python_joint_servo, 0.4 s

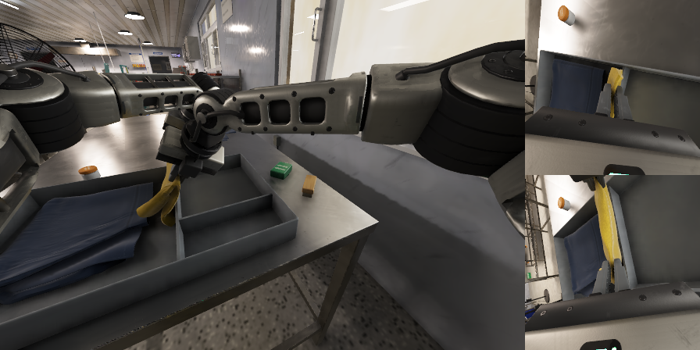R joints 115 -11 -102 70 -63 41 52, 434 267 123, 18 66 -73, 49 -70 -52, 8. L joints 114 27 -117 57 -96 106 50, 564 356 122, -4 58 -81, 49 -70 -52, 8. Torso joints 228. Base. Head 10 30. Camera 129 16 326, 85 15 -50, 17 -98 0
right.servo_j([2.000, -0.196, -1.780, 1.217, -1.103, 0.711, 0.905])
right.gripper.move(0.008)
left.servo_j([1.994, 0.472, -2.039, 1.001, -1.672, 1.846, 0.881])
left.gripper.move(0.008)
torso.move(0.228)
base.move(0.000, 0.000, 0.000)
head.move(0.175, 0.525)

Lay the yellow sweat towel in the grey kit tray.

right.servo_j([1.971, -0.120, -1.815, 1.275, -1.129, 0.688, 0.869])
right.gripper.move(0.006)
left.servo_j([1.935, 0.390, -2.022, 0.920, -1.672, 1.804, 0.910])
left.gripper.move(0.004)
